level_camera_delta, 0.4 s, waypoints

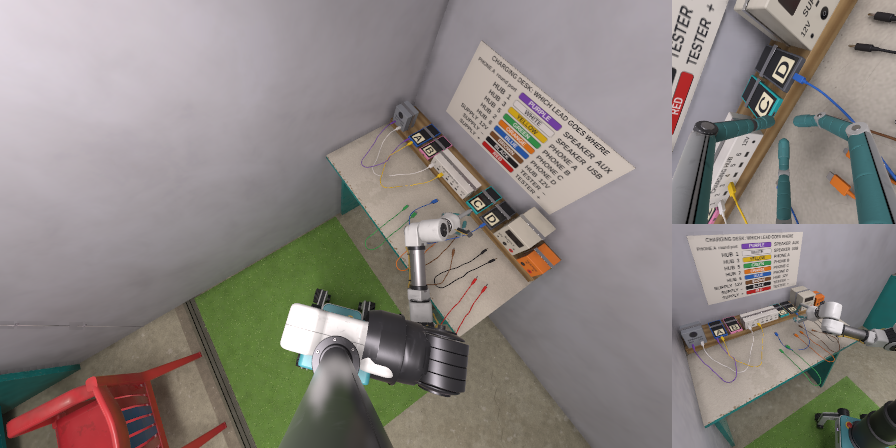R 528 1041 432, 68 60 41, -52 80 -31, 28, tips 0 -20 200, 18 10 200, -18 10 200. Base. Camera 1142, 0 93 36, 100 0 0

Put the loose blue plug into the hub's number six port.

R372511593477504538499i500500500m500501500 B500500500
